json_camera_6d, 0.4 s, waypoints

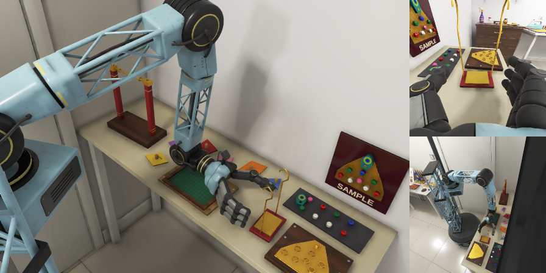R 151 191 1061, 77 52 -37, -63 48 -61, 124, tips 0 -75 176, 30 73 179, 0 73 178, -30 73 178. Camera 1635, 1 -79 -61
{"arm": {"position": [0.151, 0.191, 1.061], "rotation": [0.144, -0.702, -0.698, -0.625, 0.482, -0.614], "gripper": 0.124, "thumb": [0.000, -0.075, 0.176], "index": [0.030, 0.073, 0.179], "middle": [0.000, 0.073, 0.178], "ring": [-0.030, 0.073, 0.178]}}

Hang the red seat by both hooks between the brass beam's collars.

{"arm": {"position": [0.162, 0.204, 1.059], "rotation": [0.137, -0.708, -0.693, -0.626, 0.481, -0.615], "gripper": 0.125, "thumb": [0.000, -0.075, 0.176], "index": [0.030, 0.073, 0.179], "middle": [0.000, 0.073, 0.179], "ring": [-0.030, 0.073, 0.178]}}
